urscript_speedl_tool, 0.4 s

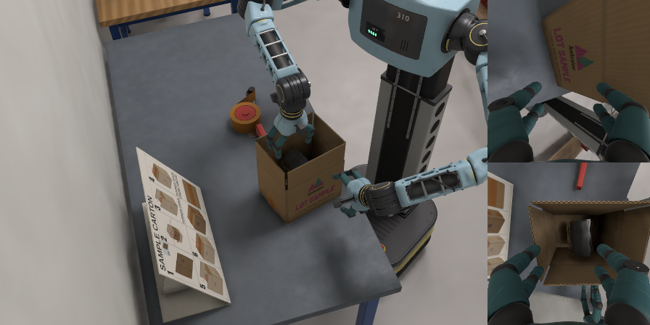R 43 1130 994, -4 99 10, 86 -2 51, 81, tips 19 -49 131, 19 49 131, -19 48 131, -19 -48 131. L 195 1250 905, -30 71 63, -20 -70 69, 78, tips 18 48 131, 19 -47 131, -19 -47 131, -19 47 131. Base. Camera 2192, -6 77 63, 100 7 0

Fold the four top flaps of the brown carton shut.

speedl(in_tool([0.009, -0.161, 0.017, 0.02, -0.13, 0.00]), a=5) # right
rq_move(145) # right
set_thumb([0.000, 0.025, -0.002]) # right
set_index([0.000, -0.034, -0.002]) # right
set_middle([0.000, -0.033, -0.003]) # right
set_ring([0.000, 0.031, -0.003]) # right
speedl(in_tool([-0.180, 0.114, -0.101, 0.39, -0.37, 0.81]), a=5) # left
rq_move(73) # left
set_thumb([0.000, 0.000, 0.000]) # left
set_index([0.000, 0.000, 0.000]) # left
set_middle([0.000, 0.000, 0.000]) # left
set_ring([0.000, 0.000, 0.000]) # left
set_base([0.000, 0.000, 0.000])
